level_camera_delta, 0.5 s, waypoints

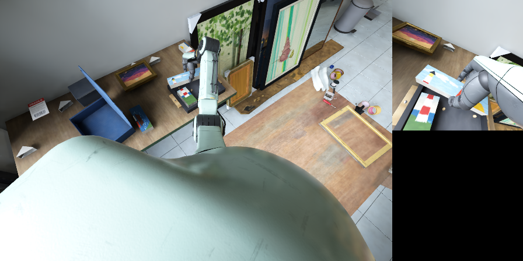R -44 707 677, -13 98 -12, -41 6 91, 31, tips 19 21 149, 19 88 150, 8 54 76, -13 52 67. Base. Camera 799, 0 90 43, 100 0 0

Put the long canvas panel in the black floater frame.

R516515517499477501485t501511498i501489498m500500500r500500500
